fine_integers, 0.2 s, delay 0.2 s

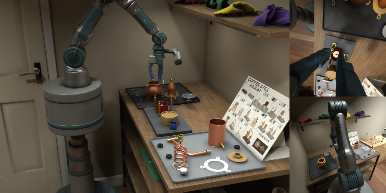R 501 -121 196, -6 -12 -99, 99 -10 -4, 22. Base. Camera -51 -1941 825, 23 90 -36, 97 -25 -2
50064,-12120,19611,22889,20664,-1905,2172,0,0,0

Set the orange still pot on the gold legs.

52347,-1491,20277,18110,25405,-977,2172,-2,0,1
